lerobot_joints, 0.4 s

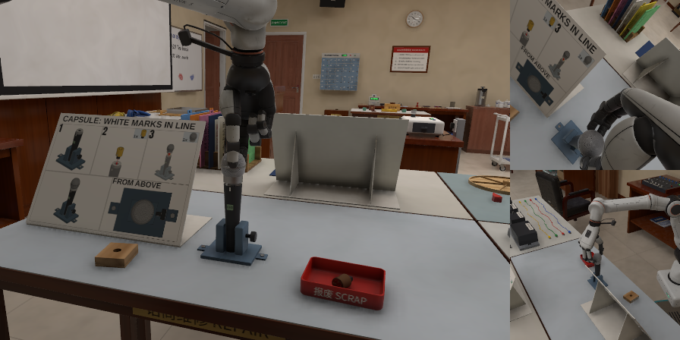R joints 4 15 78 -14 88 -66, 619 4 204, -30 -19 -94, 77 54 -35, 44, tips 21 34 177, 34 99 178, 8 99 177, -14 61 79, -31 59 72. Torso joints 344. Camera 39 -477 364, 78 58 -23, 60 -80 3
{"j1.pos": 4.0, "j2.pos": 15.5, "j3.pos": 78.3, "j4.pos": -14.5, "j5.pos": 87.9, "j6.pos": -66.1, "grip.pos": 32, "thumb_x.pos": 20.6, "thumb_y.pos": 33.9, "thumb_z.pos": 176.5, "index_x.pos": 34.5, "index_y.pos": 99.4, "index_z.pos": 177.7, "middle_x.pos": 8.5, "middle_y.pos": 99.0, "middle_z.pos": 177.4, "ring_x.pos": -14.0, "ring_y.pos": 61.0, "ring_z.pos": 79.5, "little_x.pos": -31.2, "little_y.pos": 59.1, "little_z.pos": 71.9, "t1.pos": 343.7}

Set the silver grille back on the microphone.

{"j1.pos": 1.8, "j2.pos": 10.9, "j3.pos": 84.4, "j4.pos": -24.4, "j5.pos": 80.7, "j6.pos": -19.0, "grip.pos": 22, "thumb_x.pos": 22.9, "thumb_y.pos": 58.3, "thumb_z.pos": 170.5, "index_x.pos": 32.5, "index_y.pos": 87.9, "index_z.pos": 175.6, "middle_x.pos": 7.9, "middle_y.pos": 86.9, "middle_z.pos": 173.4, "ring_x.pos": -14.3, "ring_y.pos": 60.6, "ring_z.pos": 79.2, "little_x.pos": -30.7, "little_y.pos": 59.1, "little_z.pos": 71.8, "t1.pos": 343.7}
